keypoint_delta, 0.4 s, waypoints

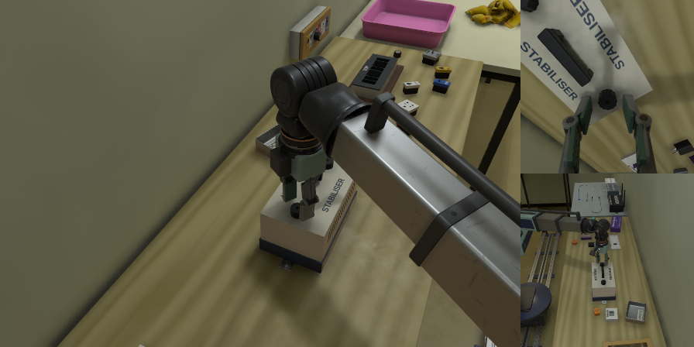R 52 508 491, 0 100 0, 49 0 -87, 42. Camera 639, -2 67 75, 100 3 0

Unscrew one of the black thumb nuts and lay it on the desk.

R500511500
